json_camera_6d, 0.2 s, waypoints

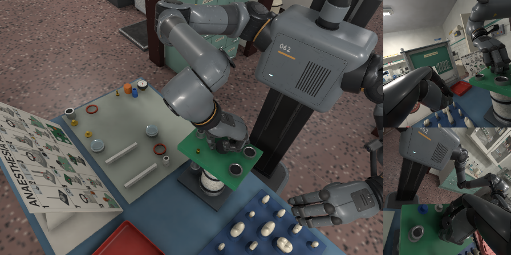R 78 43 611, -7 63 78, 99 -6 13, 30, tips 17 24 124, 26 70 125, 6 72 124, -13 40 67. L 224 163 519, -61 37 70, 74 -5 67, 0, tips 16 -38 123, 24 -49 124, 6 -50 124, -13 -51 121. Base. Camera 723, 7 -63 -77
{"right": {"position": [0.078, 0.043, 0.611], "rotation": [-0.125, -0.777, 0.617, 0.990, -0.056, 0.130], "gripper": 0.030, "thumb": [0.017, 0.024, 0.124], "index": [0.026, 0.070, 0.125], "middle": [0.006, 0.072, 0.124], "ring": [-0.013, 0.040, 0.067]}, "left": {"position": [0.224, 0.163, 0.519], "rotation": [-0.282, -0.927, 0.248, 0.739, -0.045, 0.672], "gripper": 0.000, "thumb": [0.016, -0.038, 0.123], "index": [0.024, -0.049, 0.124], "middle": [0.006, -0.050, 0.124], "ring": [-0.013, -0.051, 0.121]}, "base": [0.000, 0.000, 0.000]}

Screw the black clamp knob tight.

{"right": {"position": [0.077, 0.043, 0.611], "rotation": [0.179, -0.759, 0.626, 0.981, 0.185, -0.057], "gripper": 0.015, "thumb": [0.017, 0.031, 0.122], "index": [0.026, 0.065, 0.124], "middle": [0.006, 0.065, 0.123], "ring": [-0.013, 0.040, 0.065]}, "left": {"position": [0.224, 0.163, 0.519], "rotation": [-0.282, -0.927, 0.248, 0.740, -0.046, 0.672], "gripper": 0.000, "thumb": [0.016, -0.041, 0.122], "index": [0.024, -0.052, 0.124], "middle": [0.006, -0.050, 0.123], "ring": [-0.013, -0.052, 0.121]}, "base": [0.000, 0.000, 0.000]}
